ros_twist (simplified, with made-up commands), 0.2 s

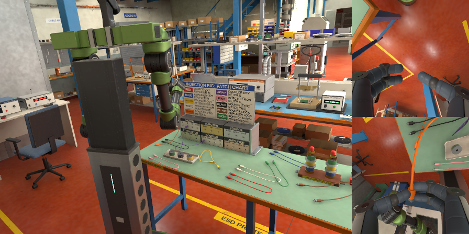R 484 -18 321, -16 48 -86, -53 -78 -33, 4, tips 0 -8 126, 12 13 130, -12 13 131. L 372 320 110, 25 12 -96, -43 90 0, 26, tips 0 22 129, 12 -21 131, -12 -21 131. Base. Camera -1085 -720 838, 89 33 -33, 32 -94 -9

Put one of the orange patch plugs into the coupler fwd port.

right_twist: {linear: {x: 0.013, y: -0.027, z: 0.199}, angular: {x: 0.27, y: -0.13, z: 0.29}}
right_gripper: {position: 0.000}
right_thumb: {thumb_x: 0.000, thumb_y: 0.000, thumb_z: 0.000}
right_index: {index_x: 0.000, index_y: 0.000, index_z: 0.000}
right_middle: {middle_x: 0.000, middle_y: 0.000, middle_z: 0.000}
left_twist: {linear: {x: 0.000, y: 0.000, z: 0.000}, angular: {x: 0.00, y: 0.00, z: 0.00}}
left_gripper: {position: 0.026}
left_thumb: {thumb_x: 0.000, thumb_y: 0.000, thumb_z: 0.000}
left_index: {index_x: 0.000, index_y: 0.000, index_z: 0.000}
left_middle: {middle_x: 0.000, middle_y: 0.000, middle_z: 0.000}
cmd_vel: {linear: {x: 0.000, y: 0.000}, angular: {z: 0.00}}
